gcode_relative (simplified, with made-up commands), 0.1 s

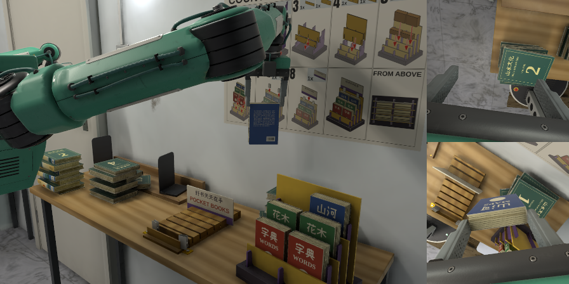R 635 -396 1165, 10 12 -99, 69 -72 -1, 81. L 442 490 1096, 1 0 -100, 0 -100 0, 110. Base. Camera -147 -945 1283, 70 67 -24, 69 -73 -1

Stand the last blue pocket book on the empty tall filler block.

T1 G91 G1 X-12.5 Y-10.2 Z-1.0 A0.0 B0.0 C8.0 S75.2
